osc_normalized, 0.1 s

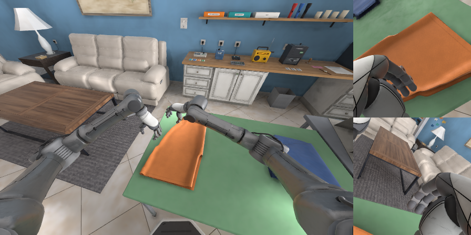R 692 14 104, 12 21 -97, 61 76 23, 55, tips 13 15 134, 25 87 136, 6 87 135, -11 87 131. L 559 151 106, 4 27 -96, 24 93 27, 55, tips 13 -15 134, 25 -87 135, 6 -87 135, -11 -88 131. Base. Camera 139 -1 637, 73 -1 -69, -2 -100 0

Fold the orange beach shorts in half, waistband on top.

[0.002, -0.061, 0.030, -0.017, 0.022, -0.056, -0.07, 0.000, 0.000, 0.000, 0.000, 0.000, 0.000, 0.000, 0.000, 0.000, 0.000, 0.000, 0.000, 0.047, -0.017, 0.029, -0.004, 0.017, 0.077, -0.06, 0.000, 0.000, 0.000, 0.000, 0.000, 0.000, 0.000, 0.000, 0.000, 0.000, 0.000, 0.000, 0.000, 0.000, 0.000]
